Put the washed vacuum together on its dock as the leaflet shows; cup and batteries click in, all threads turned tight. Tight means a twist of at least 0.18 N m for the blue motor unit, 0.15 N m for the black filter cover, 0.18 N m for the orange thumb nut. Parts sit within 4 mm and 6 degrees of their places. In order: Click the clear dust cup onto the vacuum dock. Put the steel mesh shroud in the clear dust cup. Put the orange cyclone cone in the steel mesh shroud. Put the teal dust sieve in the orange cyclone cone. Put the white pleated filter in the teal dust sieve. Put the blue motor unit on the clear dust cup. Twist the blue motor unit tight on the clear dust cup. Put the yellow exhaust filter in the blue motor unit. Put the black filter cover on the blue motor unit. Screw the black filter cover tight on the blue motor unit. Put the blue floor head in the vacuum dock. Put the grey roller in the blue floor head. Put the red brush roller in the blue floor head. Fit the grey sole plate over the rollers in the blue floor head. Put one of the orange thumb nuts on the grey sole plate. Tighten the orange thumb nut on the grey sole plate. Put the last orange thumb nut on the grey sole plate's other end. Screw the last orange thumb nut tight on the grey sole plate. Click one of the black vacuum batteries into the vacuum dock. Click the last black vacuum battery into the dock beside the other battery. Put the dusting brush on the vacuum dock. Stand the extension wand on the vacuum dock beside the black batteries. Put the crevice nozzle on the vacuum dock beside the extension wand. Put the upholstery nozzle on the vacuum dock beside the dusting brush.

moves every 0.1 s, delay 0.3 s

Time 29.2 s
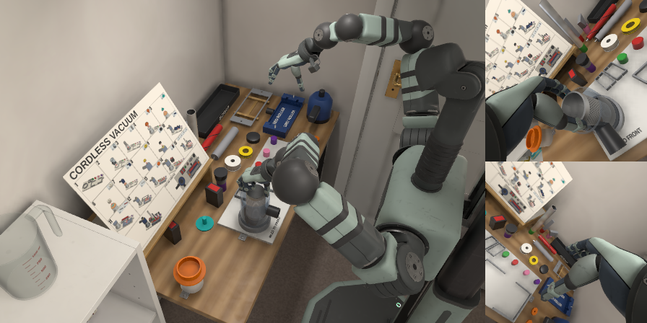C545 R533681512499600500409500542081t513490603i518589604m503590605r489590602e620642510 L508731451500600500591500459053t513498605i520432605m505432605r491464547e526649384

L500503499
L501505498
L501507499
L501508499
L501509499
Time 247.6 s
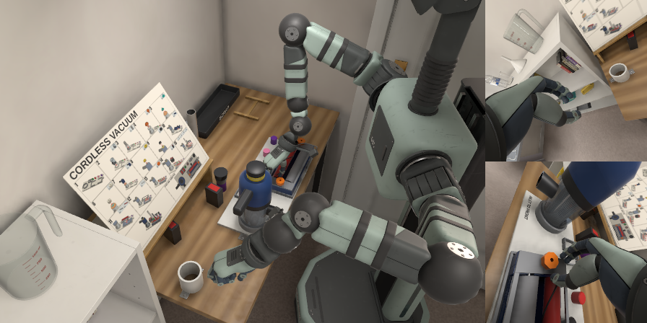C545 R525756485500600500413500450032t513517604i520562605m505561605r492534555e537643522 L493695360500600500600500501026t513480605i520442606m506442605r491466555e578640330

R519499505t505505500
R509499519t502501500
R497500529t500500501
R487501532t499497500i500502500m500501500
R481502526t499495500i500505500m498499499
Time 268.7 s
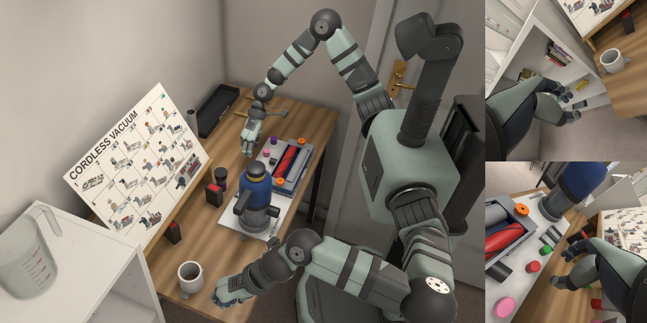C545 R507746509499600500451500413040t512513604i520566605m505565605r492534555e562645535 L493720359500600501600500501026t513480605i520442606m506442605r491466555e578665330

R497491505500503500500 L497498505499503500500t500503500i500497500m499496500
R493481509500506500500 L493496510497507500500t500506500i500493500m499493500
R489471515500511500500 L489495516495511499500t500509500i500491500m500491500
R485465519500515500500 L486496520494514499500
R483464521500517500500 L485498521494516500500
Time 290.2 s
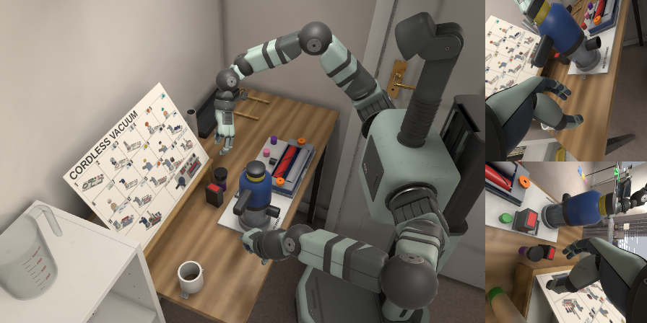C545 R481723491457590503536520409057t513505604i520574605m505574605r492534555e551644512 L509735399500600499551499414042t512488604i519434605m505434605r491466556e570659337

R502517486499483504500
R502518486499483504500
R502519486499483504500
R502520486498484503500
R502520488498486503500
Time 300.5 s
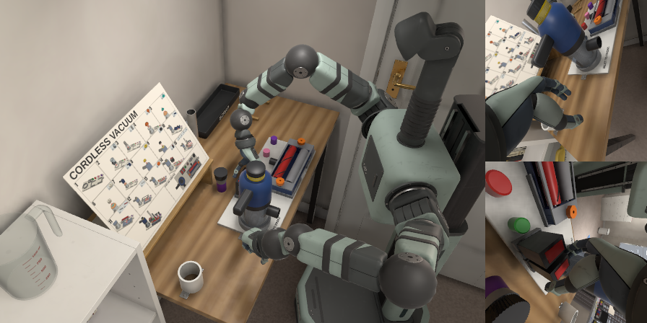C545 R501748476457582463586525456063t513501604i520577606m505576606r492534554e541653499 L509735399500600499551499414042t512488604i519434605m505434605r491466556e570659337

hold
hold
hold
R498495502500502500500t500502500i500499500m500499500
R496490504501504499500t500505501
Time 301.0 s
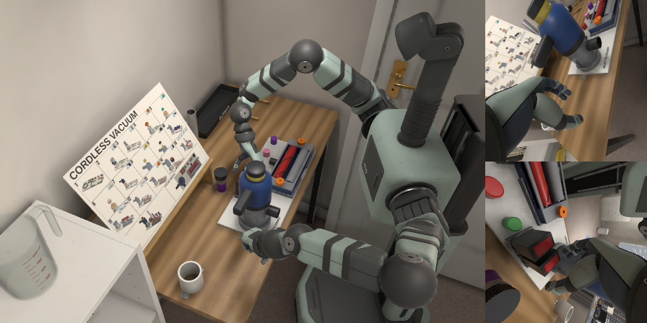C545 R501742475458583463586525456062t513502604i520576606m505576605r492534555e544649499 L509735399500600499551499414042t512488604i519434605m505434605r491466556e570659337

R494489505503508497500t500512500i500495500m500495499r500500498
R492490505504512495500t500502500i499500500m500499500r499500500
R491491505504514494500t500497500i500500499r500500501
R491492506504514494500i500501500r500500501
R492493505503515493500
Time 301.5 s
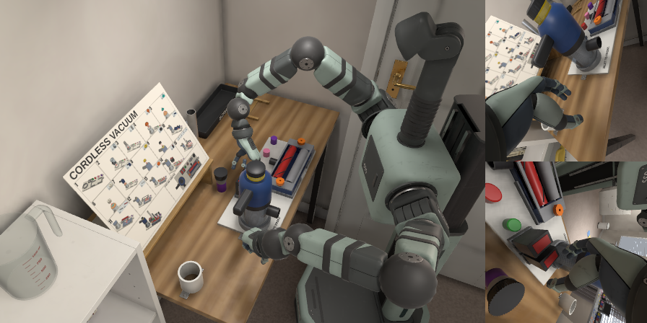C545 R498739477458585470583523449052t513509605i520574606m505573605r492534555e545648501 L509735399500600499551499414042t512488604i519434605m505434605r491466556e570658337

R491494505503515493500
R491495505503515493500
R491497505503515493500
R491499505502515493500
R491500505502515492500
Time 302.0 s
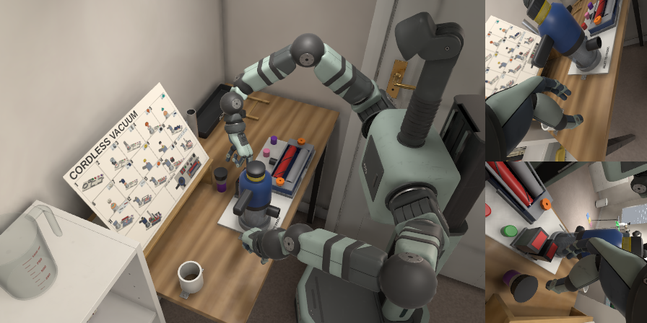C545 R493735480463592487568517429058t513504605i520574605m505574605r492534556e545648504 L509735399500600499551499414042t512488604i519434605m505434605r491466556e570659337

R491501505501515492500
R490503504501515493500
R490504505501514493500
R491505505500514492500
R491506504499515492500
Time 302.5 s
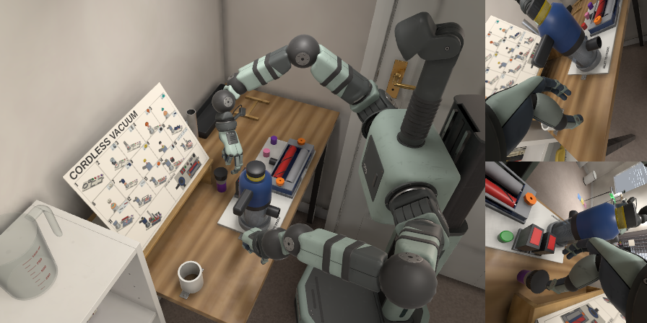C545 R488736483475597499547511413058t513504605i520574605m505574605r492534556e543651509 L509735399500600499551499414042t512488604i519434605m505434605r491466556e570659337

R491508504499515493500
R492509504499514494500
R494509504499513494500
R496510503499510495500
R498510502499506497500
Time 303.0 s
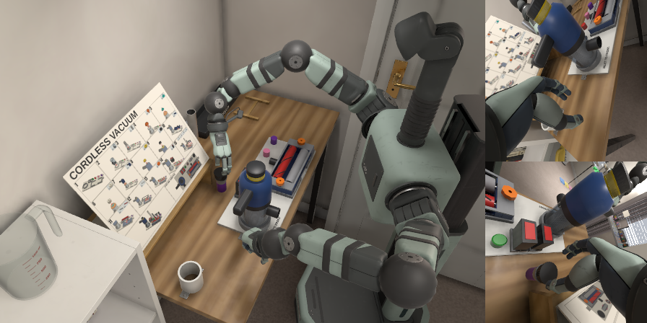C545 R483740485490599503523505403058t513504605i520574605m505574605r492534556e540658514 L509735399500600499551499414042t512488604i520434605m505434605r491466556e570659337

R500506501499503499500
hold
R501499500
hold
R501500500i500499500m500498500
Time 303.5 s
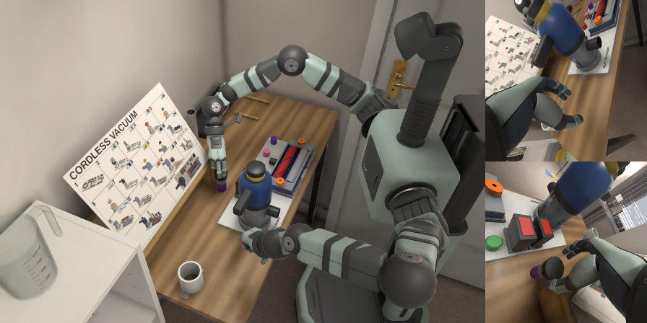C545 R481744486498600502510502400058t513504605i520574605m505574605r492534556e538664517 L509735399500600499551499414042t512488604i519434605m505434605r491466556e570659337

R501506500i500500499m500499500
R501512500499501500500t500504500i500498500m500497500r500500499
R501515501498501499500t500500499i500499500m500499500r501500500
R501514501t500499500r500500501
R501508500499500500500t499500500r500500501
Rt500501500
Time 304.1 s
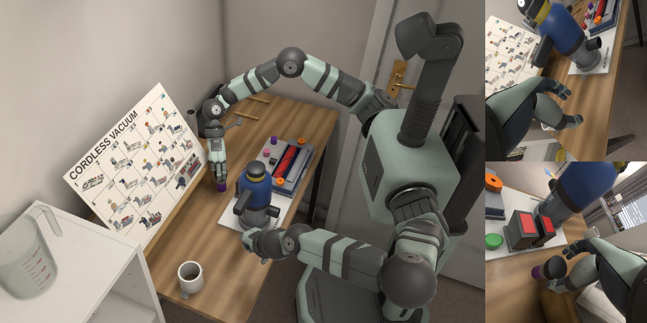C545 R481748486498600501509502400055t513505605i520573605m505573606r492534555e537665517 L509735399500600499551499414042t512488604i519434605m505434605r491466556e570659337

R502499500
Ri500498500m500498500
Rt500503500i500495500m500495500
Rt500505500i500495500
Rt500505500i500495500m500495500
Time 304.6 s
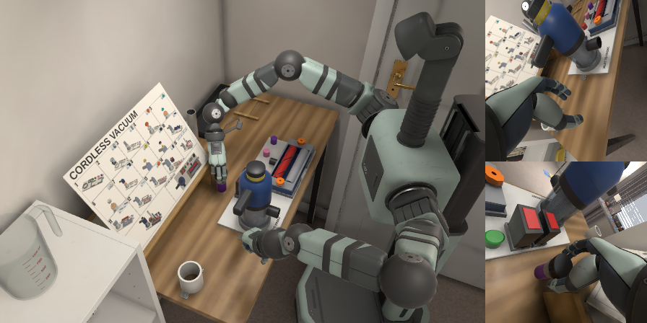C545 R481751486498600500509500400054t513506605i520573605m505572606r492534556e536668518 L509735399500600499551499414042t512488604i519434605m505434605r491466556e570658337

Rt500505500i500495500m500495500
Rt500504500i500495500m500495500
Rt500504500i500495500m500494500
Rt500501500i500495500m500499500
Rt500499500i500498500
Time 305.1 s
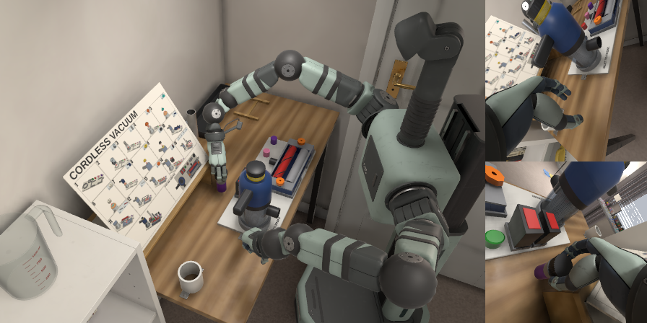C545 R481751486498600500509500400043t513511605i520566605m505566606r492534556e536668518 L509735399500600499551499414042t512488604i519434605m505434605r491466556e570658337

Rt500506500m500497499r500500499
Rt501513498i500497499m500494498r500500497
Rt501512498
Rt501511498i499495499m500493498
Ri499494499r500500498
Rr500500498
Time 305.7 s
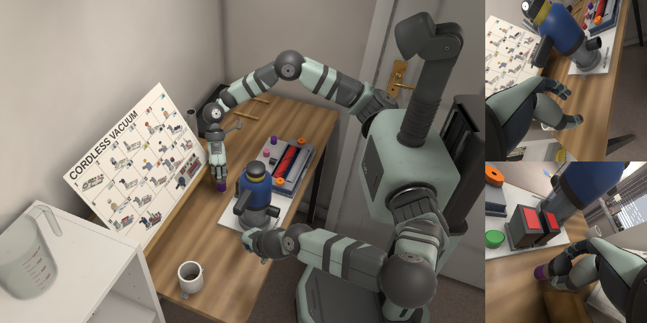C545 R481751486498600500509500400038t513512605i520563605m505563606r492534556e536668518 L509735399500600499551499414042t512488604i519434605m505434605r491466556e570658337

Rt500511498r500500498
Rr500500498
R502498501t500512498r500500498
R505490503m500493498r500500498
R510481508t500513498r500500498
R519477518500502500500i499494499r500501498
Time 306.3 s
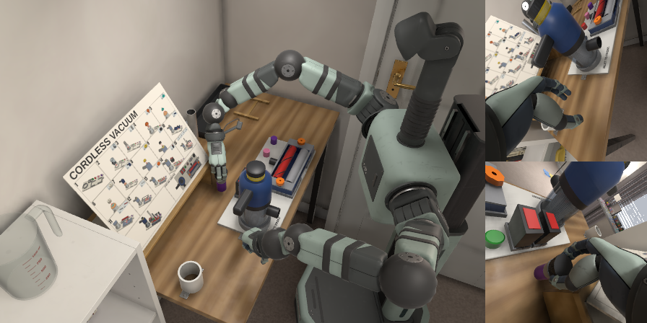C545 R481751486498600500509500400037t513513604i520562605m505562605r492534551e536668518 L509735399500600499551499414042t512488604i519434605m505434605r491466556e570658337

R529477527500504500500m500492498e524469516
R535479533500508500500t500514498i499493499
R537482536500512500500t500515498r500501499
R535483539500514500500
R532484542500515500500t501515498
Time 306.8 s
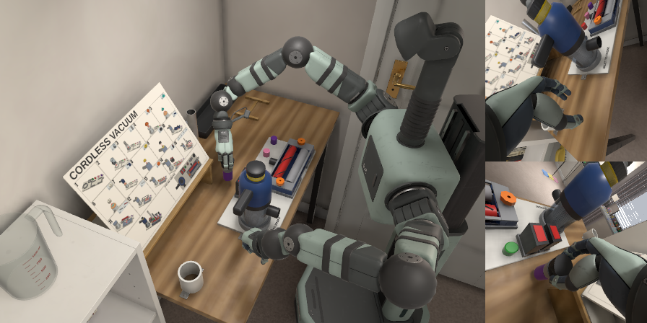C545 R488742494498600500506500400036t513513604i520562605m505562605r492535548e543657522 L509735399500600499551499414042t512488604i519434605m505434605r491466556e570659337

R531490543500516499500
R533498543500516499500
R535503542500515500500
R535505540500513500500
R534507537500509500500
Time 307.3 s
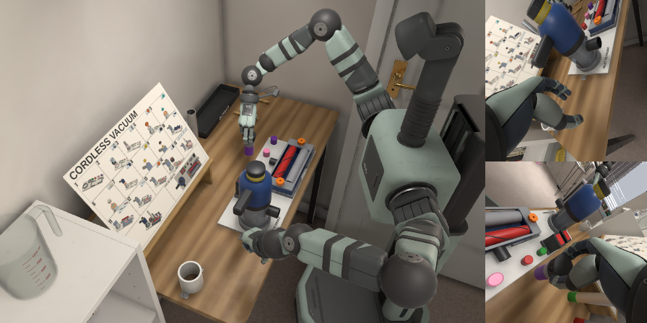C545 R505734513498600500482500402036t512513604i520562605m505562605r492536547e562642532 L509735399500600499551499414042t512488604i519434605m505434605r491466556e570659337

R531509534501506500500e510501510
R524510526e499504505 Le498503499
R516510517500501499500e495506504
R508506508 L501500499500499500500
R503501502 L501499499
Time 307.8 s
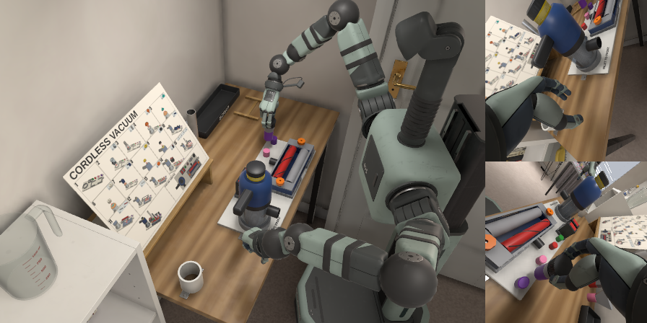C545 R523737535497600500459499409036t513513604i520562605m505562605r492536547e575640539 L509735400500600499551499414042t512488604i520434605m505434605r491466556e570658337

hold
hold
hold
hold
hold
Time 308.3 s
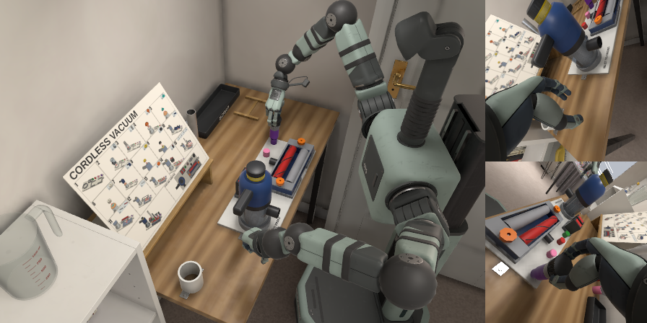C545 R529741542498600500458500409036t513513604i520562605m505562605r492536547e574641540 L509735399500600499551499414042t512488604i519434605m505434605r491466556e570659337

R500499499
hold
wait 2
R501500498
R502501498501500500500
R501501498
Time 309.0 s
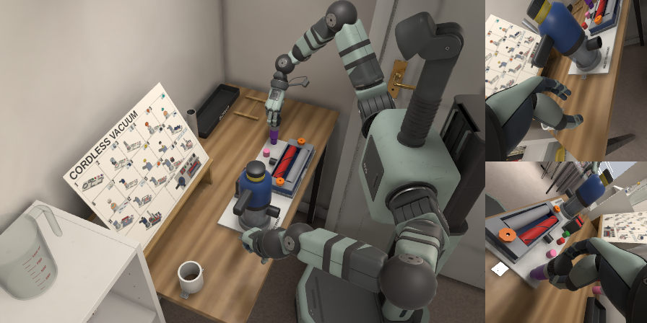C545 R529740542498600500458500409036t513513604i520562605m505562605r492536547e573641540 L509735399500600499551499414042t512488604i519434605m505434605r491466556e570659337

R501501499
R501503500
R501505500
R501507500
R501507499
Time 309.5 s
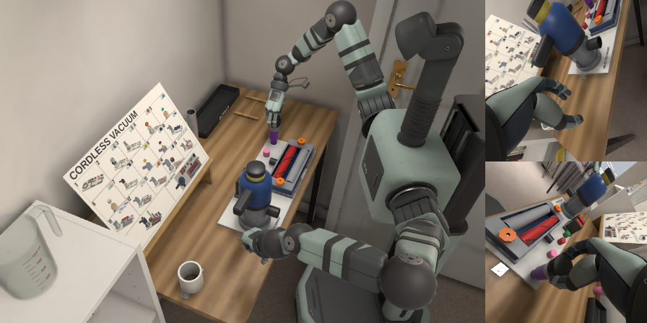C545 R529741541499600501458501409036t513513604i520562605m505562605r492536547e573641540 L509735399500600499551499414042t512488604i519434605m505434605r491466556e570659337

R501504499
R501501500
hold
hold
R501506499t501518497i500492499m500491498r500501500
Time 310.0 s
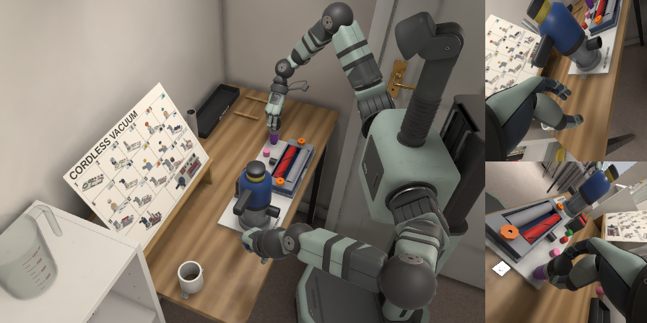C545 R529745541499600501458500409036t513513604i520562605m505562605r492536547e571643541 L509735399500600499551499414042t512488604i519434605m505434605r491466556e570659337

R501512499t501523495i499489498m500488497
R501515500
R501514501t502524494i499488497m500486496
R501509500m500487496
hold
hold
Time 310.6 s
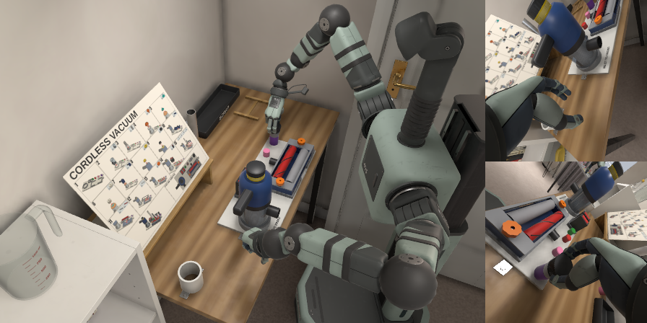C545 R529748541499600501458501409035t513514604i520561605m505562606r492536547e569646542 L509735399500600499551499414042t512488604i519434605m505434605r491466556e570659337

R501501500
R502499499500500500500t501518497i499494499m500491498
Rt500506499i499498499m500497499
Rt500499500i500501500m500500499
Rm500501500
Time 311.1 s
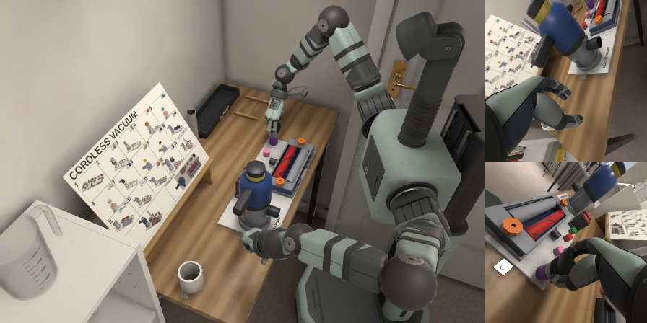C545 R529750541498600501458500409032t513515604i521559605m505561605r492536547e568646543 L509735399500600499551499414042t512488604i519434605m505434605r491466556e570659337

hold
Rt500499500i500501500m500501500
Rt500498500i500503500m500503500
Rt500494500i500509500m500508500r500499502
Rt500492500i500511500m500509500r500499504
Rt500495500r500499504
Rt500498500i499505500r500499505
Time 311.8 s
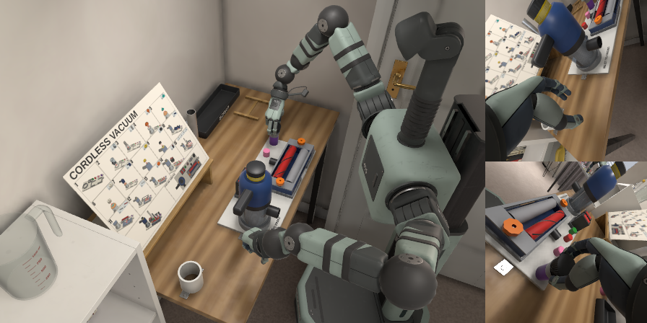C545 R529750541498600501458500409038t513512604i521561605m505563605r492536547e568646542 L509735399500600499551499414042t512488604i519434605m505434605r491466556e570659337

Rr500499504
R501498500m500501500r500499504
R501491500t500499500i500501500m500502500
R501484500
R501481499
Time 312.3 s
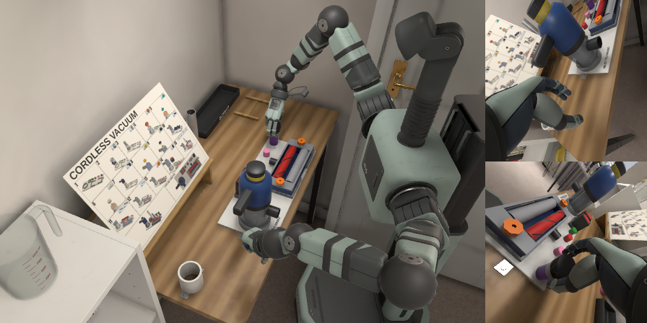C545 R529750541498600501458500409054t513506604i520572605m505572605r492535553e568646542 L509735399500600499551499414042t512488604i519434605m505434605r491466556e570659337

R501482499
R501489500
hold
hold
hold
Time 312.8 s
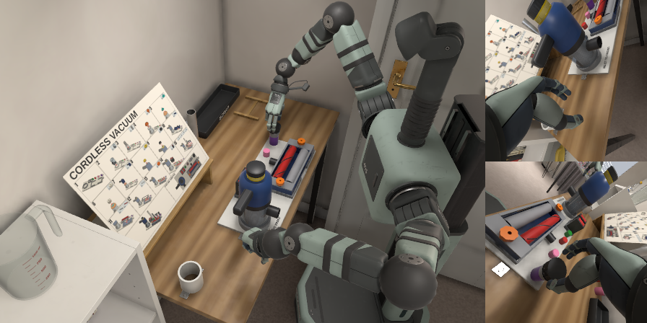C545 R529743541498600501458500409056t513505604i520573605m505574605r492534555e572642540 L509735399500600499551499414042t512488604i519434605m505434605r491466556e570659337

R494492497500502501500t500502500i500497500m500498500
R486483494501506500500t500505500i500495500m500495500
R478475491501510500500
R472470490500514500500t500503500i500498500m500499500e500488483
R469469489500517500500t500510499i500495500m500496499r500500499e499488480
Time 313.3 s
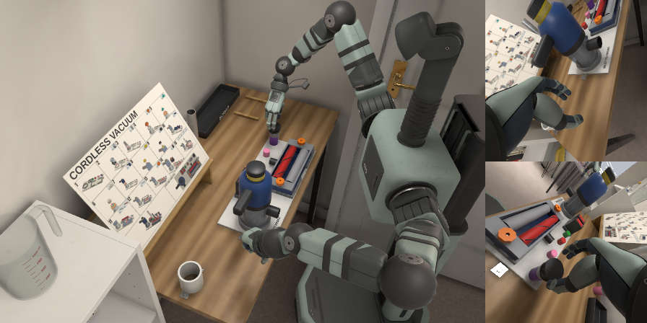C545 R528741540498600501457500410056t513505604i520573605m505574605r492534555e573641539 L509735400500600499551499414042t512488604i519434605m505434605r491466556e570659337

R469470488500518500500t500501500i500499500m500500501r500499500e501489481
R471471488500518500500t500509499i500495500m500495500r500500499
R472473489500518501500t500497500i500502500m500500501r500500501
R472475489500518501500
R473476489500518500500
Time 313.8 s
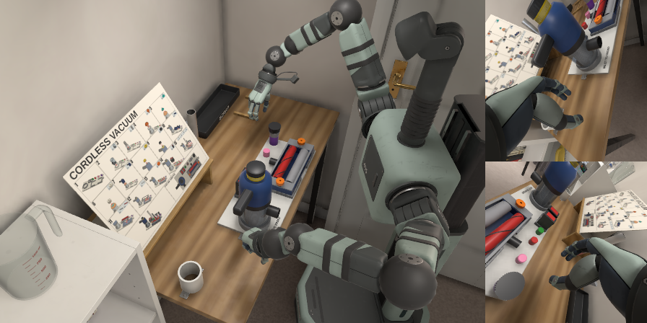C545 R513726535499600502434501424041t513514604i520566605m505568605r492534555e574634530 L509735399500600499551499414042t512488604i519434605m505434605r491466556e570659337

R473477489500518500500m500501500
R473477489500519500500
R473478488500519500500
R472479487500518501500
R470481487500518501500
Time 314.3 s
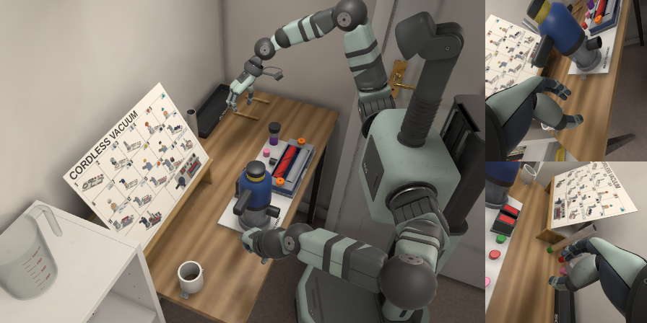C545 R499713529499600502415501448044t513511604i520568605m505568606r492534556e574630520 L509735399500600499551499414042t512488604i519434605m505434605r491466556e570659337

R468482486500518500500
R466484484500518500500
R463487483500518500500
R461494483500517500500
R462501483500515501500
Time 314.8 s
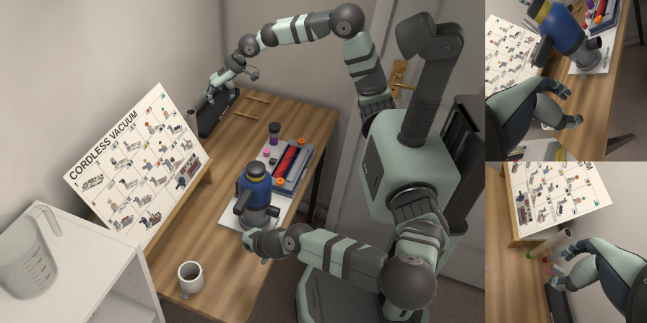C545 R480701522500600502401501484045t513511604i520568605m505568605r492534556e569630509 L509735399500600499551499414042t512488604i519434605m505434605r491466556e570659337

R471508487500512501500
R482512492500508501500
R493508496
hold
R502499501500500500500
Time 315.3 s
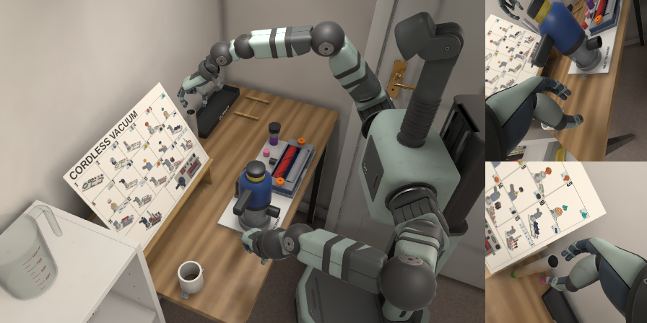C545 R460699512501600502401501513045t513511604i520568605m505568605r492534556e556638499 L509735399500600499551499414042t512488604i519434605m505434605r491466556e570659337

hold
hold
hold
hold
hold
R502499502
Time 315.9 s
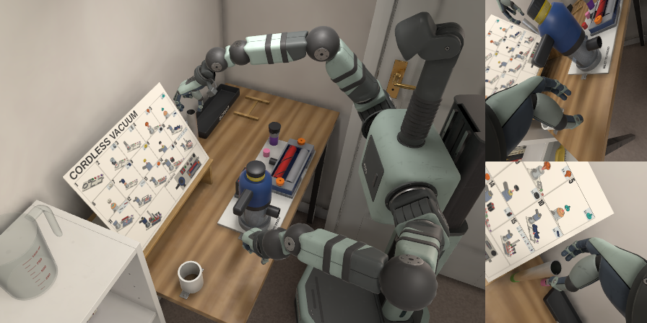C545 R458701511501600502401500516045t513511604i520568605m505568605r492534556e554639498 L509735399500600499551499414042t512488604i519434605m505434605r491466556e570659337

hold
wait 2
R502506499500500501500t500501500i500499500m500499499
R503512498500500502500t500506500i500497500m500497499r500500499
R502514498t500501500i500498500m500499500
R501513500t500504500i500498500m500498500
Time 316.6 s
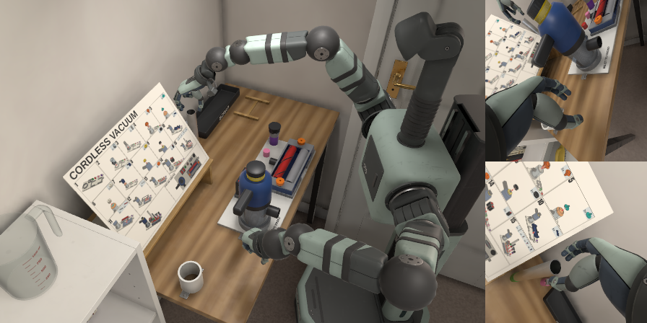C545 R458701512501600502401500516045t513511604i520568605m505568605r492534556e554639498 L509735399500600499551499414042t512488604i519434605m505434605r491466556e570659337

R501508501t500499500i500500501m500500501
Rr500500501
hold
Rt500501501i500498500m500498500
Rt500505500i500494499m500494499
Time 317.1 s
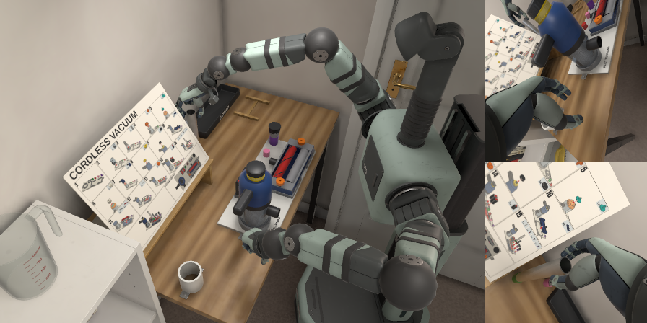C545 R458708511499600502401499516039t513514604i520566605m505566605r492534555e553640498 L509735399500600499551499414042t512488604i519434605m505434605r491466556e570659337

Ri500494499
Rt500505500i500494500m500495500
Rt500504500i500495500m500496500
Ri500496500m500496500
Rt500499500i500497500m500495500
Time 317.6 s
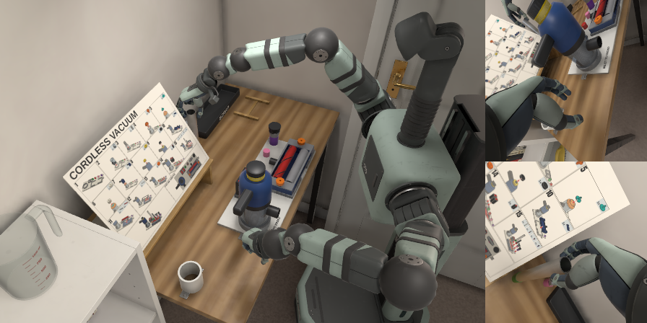C545 R458708511499600502401499516032t513517604i520562605m505562605r492534556e553640497 L509735399500600499551499414042t512488604i519434605m505434605r491466556e570659337

Rt500502500i500499500m500499500
Rt501509498i499497499m500498499r500500498
Rt501515496i499495498m500497498
Rt501515496i499494498m500495498r500500497
Ri499492498m500493498
Rr500500498
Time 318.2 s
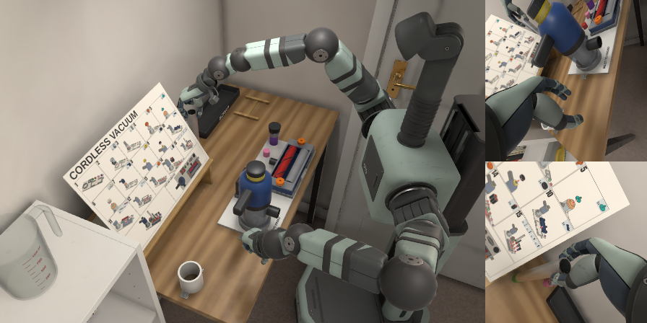C545 R458708511499600502401499516027t513519605i520557605m505558605r492534556e553640497 L509735399500600499551499414042t512488604i519434605m505434605r491466556e570659337

Rr500500498
Rr500500498
R502498500
R504489500499497500500r500500498
R508478500499493500500
R517470499500489501500
R526466498500485501500r500501498
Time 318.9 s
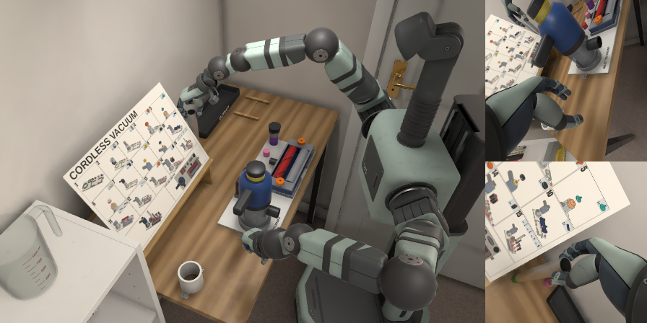C545 R459708511499600502401499516024t513521604i520557605m505558605r492534551e553640497 L509735399500600499551499414042t512488604i519434605m505434605r491466556e570659337

R531468498499483500500
R532472498499482499500
R532477499500482499500
R533480498500482500500r500501499
R534483498499482500500
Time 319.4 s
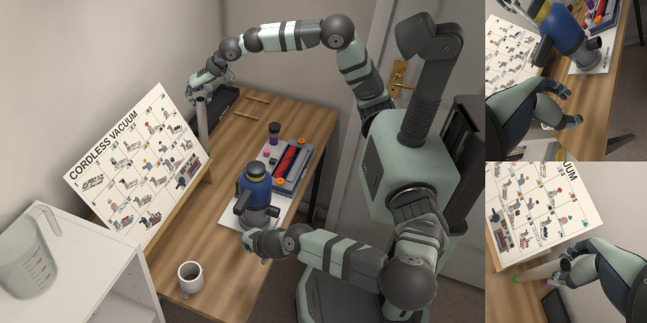C545 R469693510498600501400498494024t513521604i520557605m505558605r492535548e564632502 L509735399500600499551499414042t512488604i519434605m505434605r491466556e570659337

R535485498499482500500
R535491496500482500500e519495507
R535498492500482499500e511496491
R534506485500482499500e503497481
R531513479499482499500e499498479
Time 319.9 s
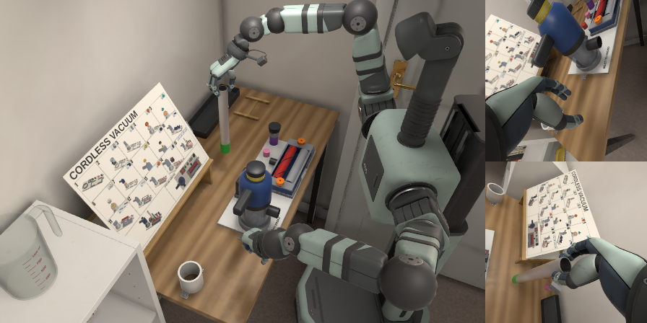C545 R485684509498600500407498464024t513521604i520557605m505558605r492536547e579626509 L509735399500600499551499414042t512488604i519434605m505434605r491466556e570659337

R526520476499483500500e497499483
R522525476499484500500
R515525483500488500500
R509522492500492499500
R504514497
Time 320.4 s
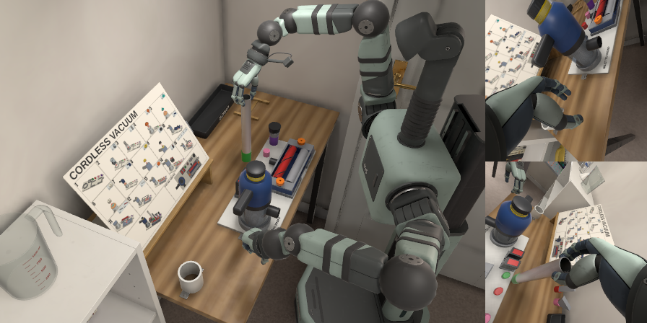C545 R503688500498600499427498432024t513521604i520557605m505558605r492536547e583624501 L509735399500600499551499414042t512488604i519434605m505434605r491466556e570659337

hold
hold
hold
R501499501
R501500502
